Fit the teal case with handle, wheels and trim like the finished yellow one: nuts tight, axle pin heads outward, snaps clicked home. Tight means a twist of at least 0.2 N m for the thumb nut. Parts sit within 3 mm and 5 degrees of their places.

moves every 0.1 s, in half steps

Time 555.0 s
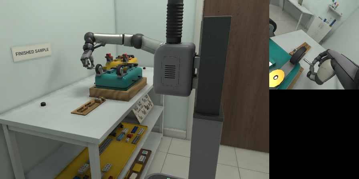C518 R438558525522597492464500407003t514527590i515548592m506538553r492536546e507521552

R509500496
R507498495
R507498495500500500500
R507498495
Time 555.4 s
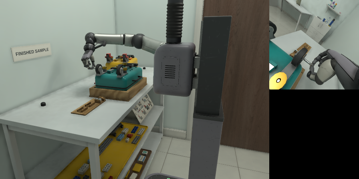C518 R439558525523597491463500407003t514527590i515548592m506538553r492536546e508521553

hold
hold
hold
Rt502504498i501495497
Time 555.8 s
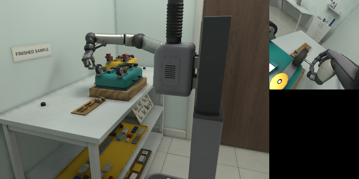C518 R439558525523597491463500407003t514527590i515548592m506538553r492536546e509521553

hold
hold
hold
hold
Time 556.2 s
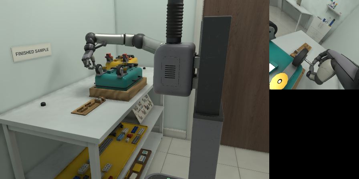C518 R439558525523597491463500407003t515526590i515548592m506538553r492536546e509521553

hold
R503498496500498500500
R505498495502496500500
R507498495
R507498495
R507498495500498500500
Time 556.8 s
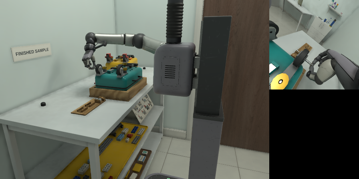C518 R440558524523597492465501406003t515526590i515548592m506538553r492536546e509521553

R507498495
hold
hold
hold
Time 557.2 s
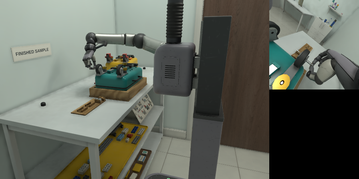C518 R441558524523597492466500406003t515526590i515548592m506538553r492536546e509521554

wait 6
R505498497
R509498496
R513496494
R515498495
